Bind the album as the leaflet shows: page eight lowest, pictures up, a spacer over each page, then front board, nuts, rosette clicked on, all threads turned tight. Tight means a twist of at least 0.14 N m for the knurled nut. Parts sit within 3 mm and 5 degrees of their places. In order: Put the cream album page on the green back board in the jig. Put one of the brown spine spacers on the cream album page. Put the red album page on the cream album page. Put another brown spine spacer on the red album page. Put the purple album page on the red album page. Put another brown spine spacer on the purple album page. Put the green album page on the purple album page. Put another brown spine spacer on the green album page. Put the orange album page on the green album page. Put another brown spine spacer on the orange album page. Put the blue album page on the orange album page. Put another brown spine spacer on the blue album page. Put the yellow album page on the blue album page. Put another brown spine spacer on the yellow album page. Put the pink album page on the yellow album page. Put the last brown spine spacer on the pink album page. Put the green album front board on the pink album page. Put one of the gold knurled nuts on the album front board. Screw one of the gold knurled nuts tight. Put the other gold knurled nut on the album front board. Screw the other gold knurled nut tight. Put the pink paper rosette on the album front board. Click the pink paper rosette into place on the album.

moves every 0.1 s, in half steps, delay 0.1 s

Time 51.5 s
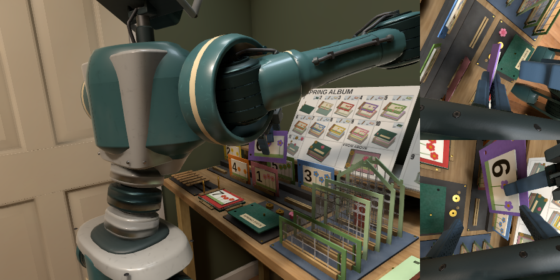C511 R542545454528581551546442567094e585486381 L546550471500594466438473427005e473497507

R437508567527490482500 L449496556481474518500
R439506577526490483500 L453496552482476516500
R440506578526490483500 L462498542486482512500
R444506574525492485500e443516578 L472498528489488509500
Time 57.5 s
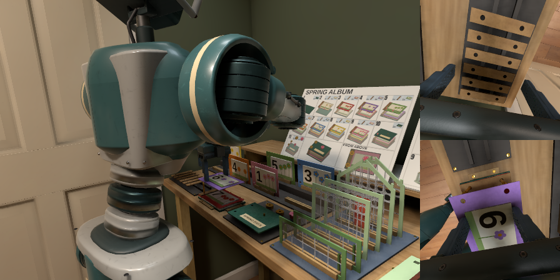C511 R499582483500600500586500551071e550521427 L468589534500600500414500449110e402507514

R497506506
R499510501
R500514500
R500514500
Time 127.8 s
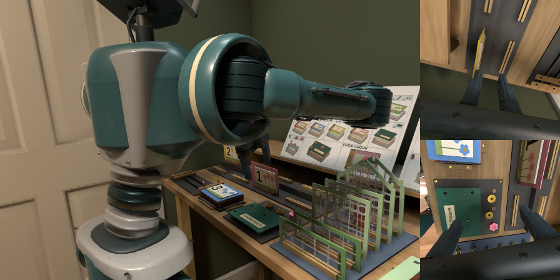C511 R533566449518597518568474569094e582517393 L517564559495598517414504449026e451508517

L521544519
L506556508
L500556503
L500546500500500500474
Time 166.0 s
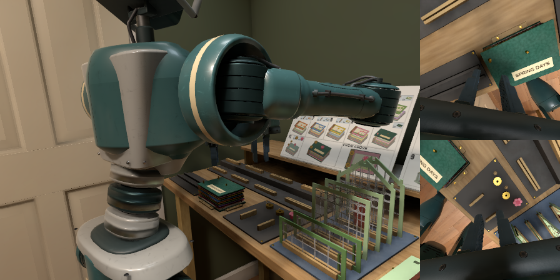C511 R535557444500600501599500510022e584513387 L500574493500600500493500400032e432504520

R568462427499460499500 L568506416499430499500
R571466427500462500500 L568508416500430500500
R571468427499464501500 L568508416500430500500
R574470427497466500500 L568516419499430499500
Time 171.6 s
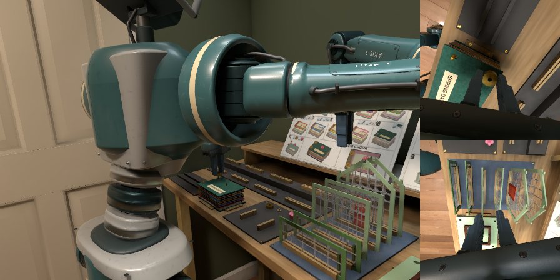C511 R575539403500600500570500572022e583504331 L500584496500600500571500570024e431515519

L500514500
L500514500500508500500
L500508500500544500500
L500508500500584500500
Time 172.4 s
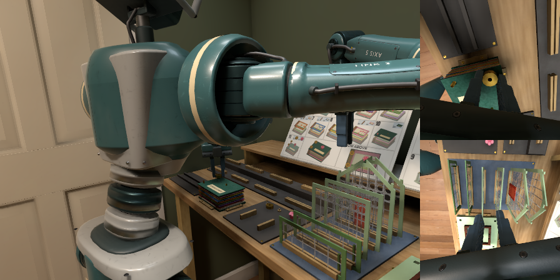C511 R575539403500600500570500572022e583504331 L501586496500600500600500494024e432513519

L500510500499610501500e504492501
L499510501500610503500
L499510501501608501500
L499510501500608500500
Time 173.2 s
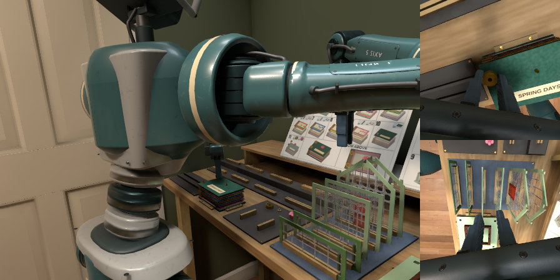C511 R575539403500600500570500572022e583504331 L501586496501600500488500401024e433510520

L499510501501608501500
L499510501501608501500
L497510503501610501500
L497510503501610501500
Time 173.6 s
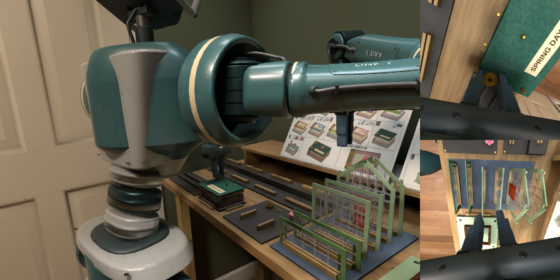C511 R575539403500600500570500572022e583504331 L501586496501600500420501440024e434508520

L497510503501608501500e508490500
L499510501501608501500
L500510503501608501500
L500510503500610503500
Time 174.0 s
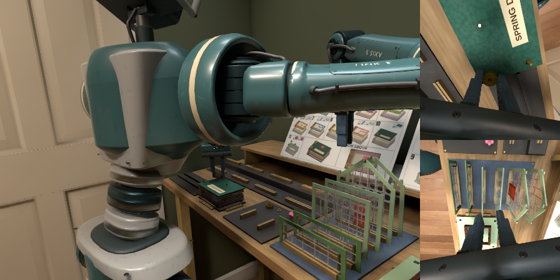C511 R575539403500600500570500572022e583504331 L501586496501600500401501517024e435506520

L500510503500610503500
L500510503501608501500e504490501
L500510503500610500500
L500510503501610501500
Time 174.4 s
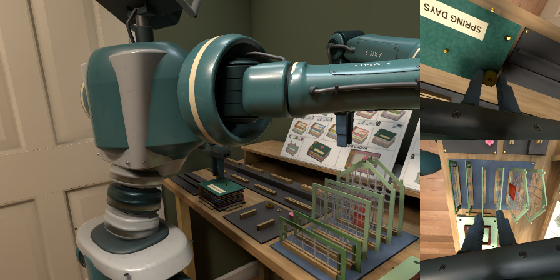C511 R575539403500600500570500572022e583504331 L501586496500600500445500584024e435504520

L500510503501608501500
L500510503501600501500
L500510503500564500500
hold
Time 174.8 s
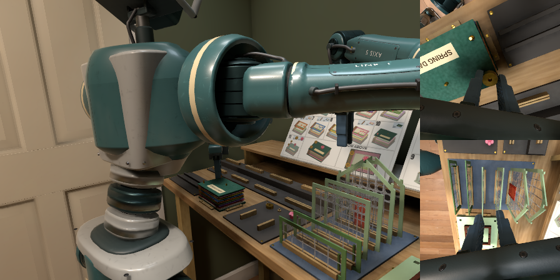C511 R575539403500600500570500572022e583504331 L501586496500600500516500599024e436503520

L501508501501504501500
hold
hold
L501510501500452500510e504500501
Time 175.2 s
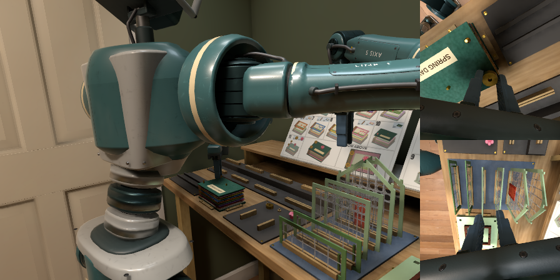C511 R575539403500600500570500572022e583504331 L501586496500600500521500598024e436503520

L501508501500404500508
L500504500500388500500
L497500500501386499500
L500498500501384499500
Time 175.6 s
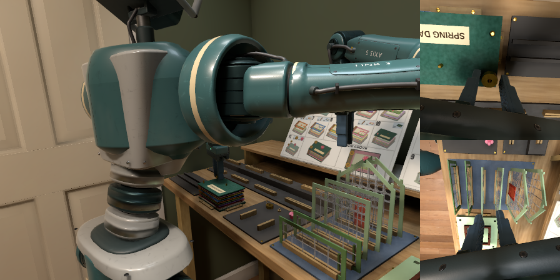C511 R575539403500600500570500572022e583504331 L501588496500600500455500589032e436504520

L500500500499386499500e497502500
L501500501499386499500
L500498500500386500500
L500500500500384500500
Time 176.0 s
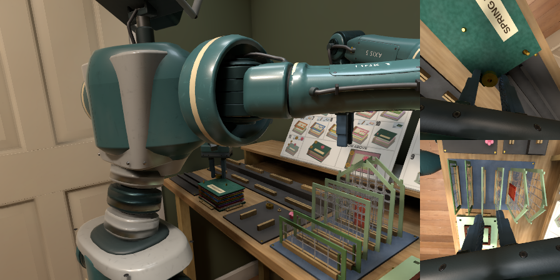C511 R575539403500600500570500572022e583504331 L501587496500600500403500524032e435505520

L500500500500384500500
L500500500500386500500
L500500500501386499500e497502500
L500502500501384499500
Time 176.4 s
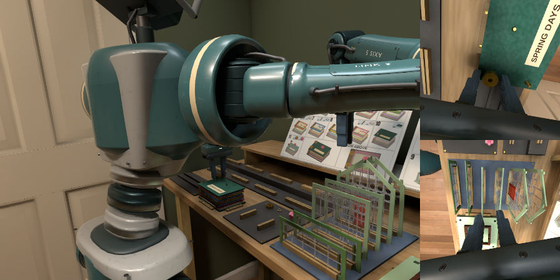C511 R575539403500600500570500572022e583504331 L501587496500600500419500441032e434508520

L500500500499386499500
L499500501499386499500
L500500500500384500500
L501500499500386500500e497506500
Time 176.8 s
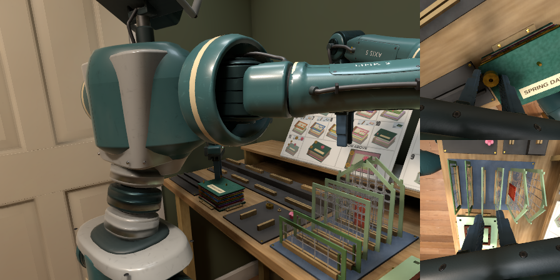C511 R575539403500600500570500572022e583504331 L500587496500600500492500400032e433510520

L500500500500386500500
L500500500500384500500
L500500500500384500500e494508500
L500500500500386500500
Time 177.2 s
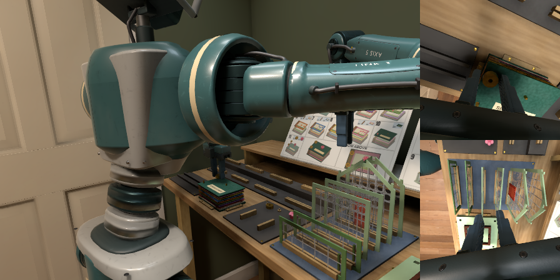C511 R575539403500600500570500572022e583504331 L501587496500600500571500430032e433512520

L500500500500386500500
L500500500500386500500e496510499
L500500500500386500500
L500500500500384500500e499508499
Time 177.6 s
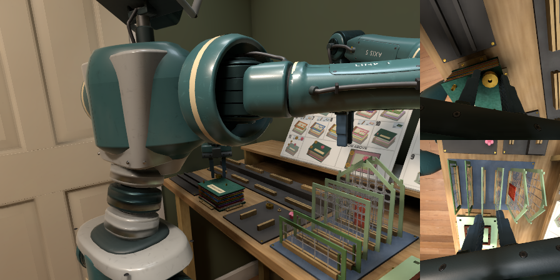C511 R575539403500600500570500572022e583504331 L501587496500600500600500509032e432514519

L500500500500400500468
L500500500500484500500
L500502500500572500500
L500500500500610500500e503486503
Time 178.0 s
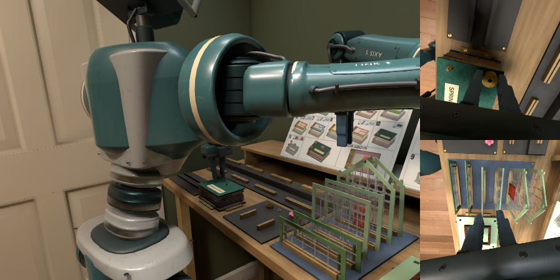C511 R575539403500600500570500572022e583504331 L501587496500600500590500544024e432515519

L500500500500618500500
L500500500500620500500
L500500500500620500500e501490501
L500500500500620500500
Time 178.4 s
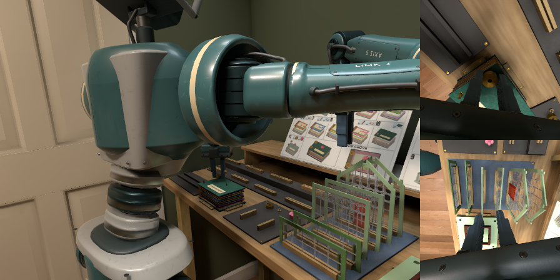C511 R575539403500600500570500572022e583504331 L501587496500600500591500458024e432513519

L499500501500618500500e504486501
L499500501500618500500
L497502500501618501500
L499502501501618501500
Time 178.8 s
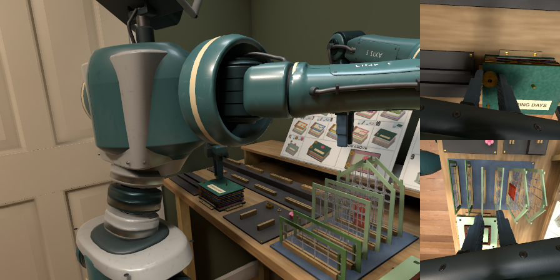C511 R575539403500600500570500572022e583504331 L501587496500600500523500403024e433511520

L499502501500618500500e504484501
L499502501500620500500
L499502501501620501500
L499502501501618501500
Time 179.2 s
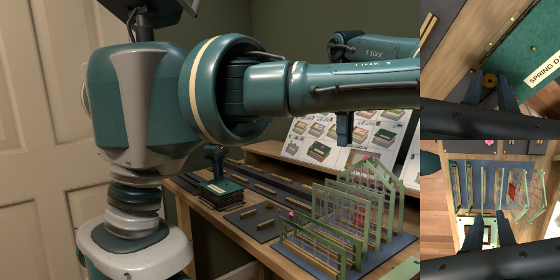C511 R575539403500600500570500572022e583504331 L501587496500600499439500421024e434508520

L499502501501618501500
L499502501500620500500
L499502501500620500500e501486501
L500502503501618501500
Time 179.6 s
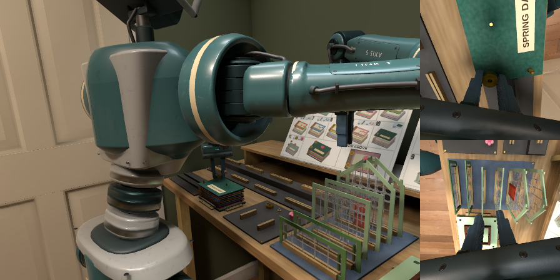C511 R575539403500600500570500572022e583504331 L501587496500600499400500499024e435507520

L500502503501618501500
L500502503500620500500
L500502503500612500500e506490500
L500502503501568499500
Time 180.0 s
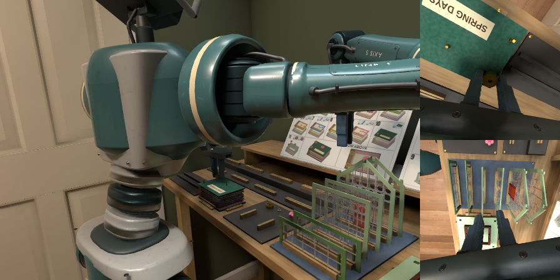C511 R575539403500600500570500572022e583504331 L501587496500600499436501577024e435505520

L500502503501524499500
hold
hold
L501502501500450500510
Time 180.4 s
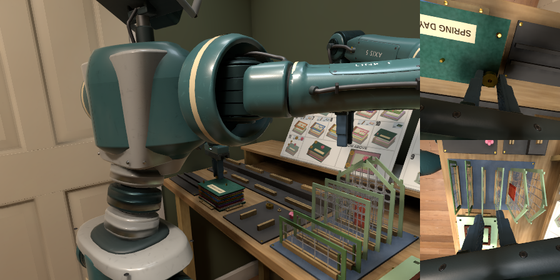C511 R575539403500600500570500572022e583504331 L500587496500600500453501588024e436504520

L501500501500400500508
L501500501500382500500
L500500500500384500500e497506500
L500500500500384500500
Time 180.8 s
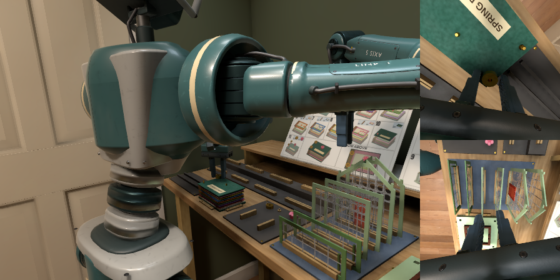C511 R575539403500600500570500572022e583504331 L501587496500600500407500538032e435506520

L500500500501384499500
L500500500501384499500
L500500500499384499500e494504500
L500500500499382499500
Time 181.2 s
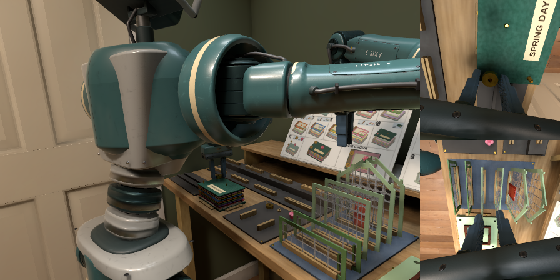C511 R575539403500600500570500572022e583504331 L501587496500600500412500453032e434508520

L500500500500382500500
L500500500500384500500
L500500500500384500500e497504500
L500500500500384500500
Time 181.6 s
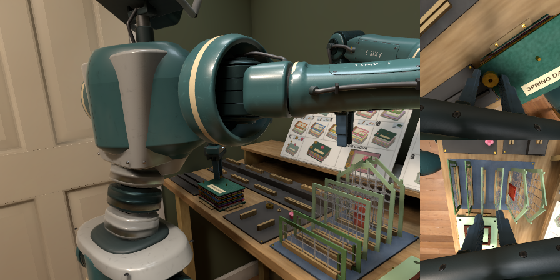C511 R575539403500600500570500572022e583504331 L501587496500600500480500402032e434510520

L501498499500384500500
L500500500500384500500
L500500500500382500500
L500500500500382500500e494506500
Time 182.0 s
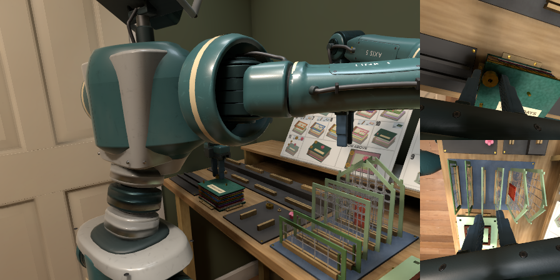C511 R575539403500600500570500572022e583504331 L501587496500600500563500423032e433512520

L500500500501384499500
L500500500501384499500
L500500500499384499500e496508499
L500500500499384499500
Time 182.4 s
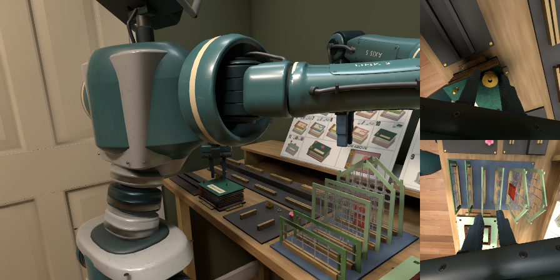C511 R575539403500600500570500572022e583504331 L501587496500600500600500500032e432514519

L500500500500398500468
L499500499500478500500
L500500500500566500500
L500500500500606500500e507486501
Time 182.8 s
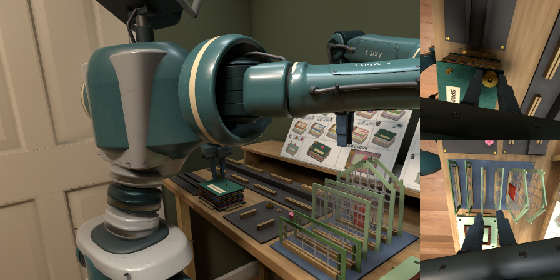C511 R575539403500600500570500572022e583504331 L501587496501600500593499538024e431515519

L500500500501612501500
L500500500501612501500
L500500500500612500500
L500500500500612500500e504488501
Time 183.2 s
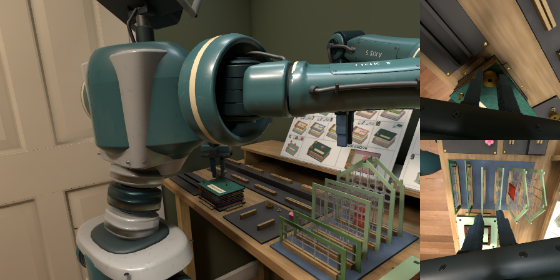C511 R575539403500600500570500572022e583504331 L501587496500600500590500456023e432513519

L500500500501612501500
L499500501501612501500
L499500501501612501500
L499500501501612501500e507486501
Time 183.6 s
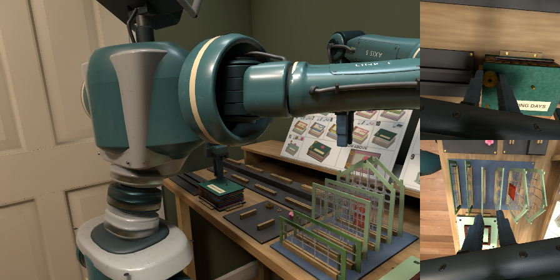C511 R575539403500600500570500572022e583504331 L501587496501600500527500404023e433511520

L499502501501612501500
L499502501501614501500
L499502501501612501500
L499502501501612501500
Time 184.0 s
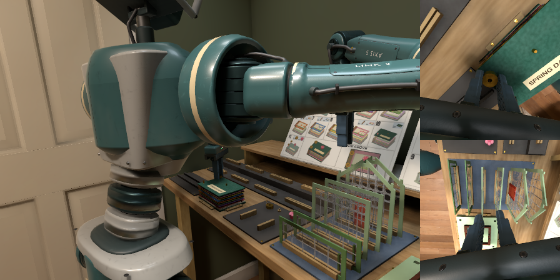C511 R575539403500600500570500572022e583504331 L501587496500600500445500416023e434509520

L499502501501612501500e504486501
L499502501500612500500
L499502501500614500500
L499502501501614501500
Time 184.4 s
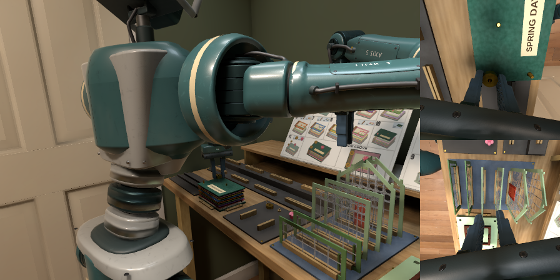C511 R575539403500600500570500572022e583504331 L501587496500600499401500486023e435507520

L500502503503612500500e508488500
L500502503500612500500
L500502503500612500500
L501502501500612500500
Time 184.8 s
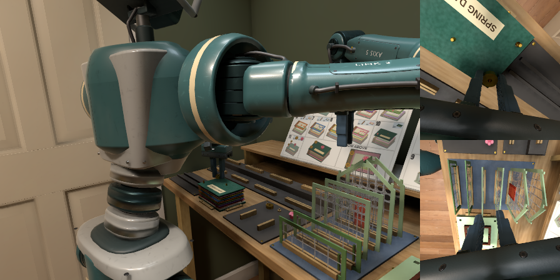C511 R575539403500600500570500572022e583504331 L501587496500600499424500565023e435505520

L501502501501612501500
L501502501501612499500e506492500
L501502501500604500500
L500502500501566501500
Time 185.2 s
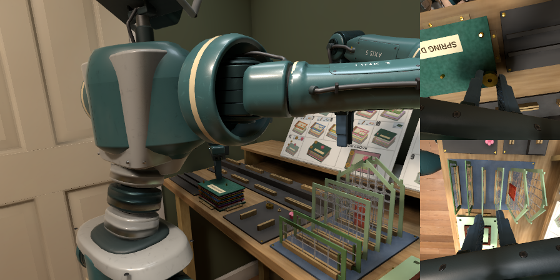C511 R575539403500600500570500572022e583504331 L501587496500600500498500600023e436503520

hold
L501502501501504499500
hold
L501502501500492500510
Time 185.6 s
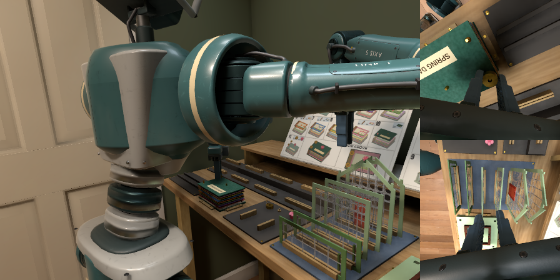C511 R575539403500600500570500572022e583504331 L501587496500600500517500598023e436503520

L500502500500452500509
L500500500500408500500
L500498500501388499500e497504500
L500500500501386499500
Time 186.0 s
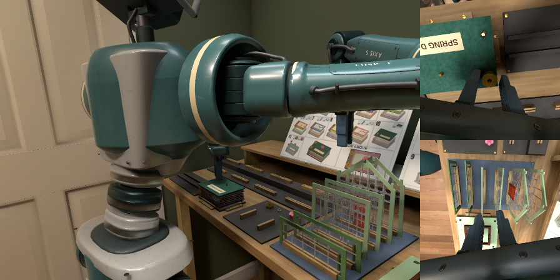C511 R575539403500600500570500572022e583504331 L501587496500600500472500596032e436504520

L501500499499386499500
L500500500499384499500e497504500
L501500501500384500500
L500500500500386500500
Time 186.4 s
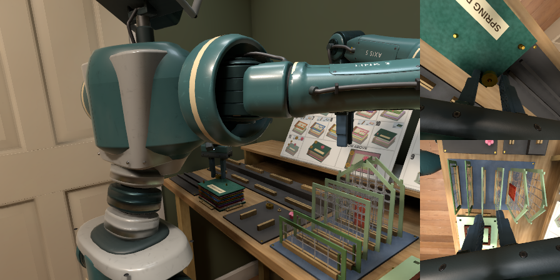C511 R575539403500600500570500572022e583504331 L500588496500600500408500540032e435505520

L500500500500386500500
L500500500500386500500
L500500500499386499500e494502500
L500498500499386499500
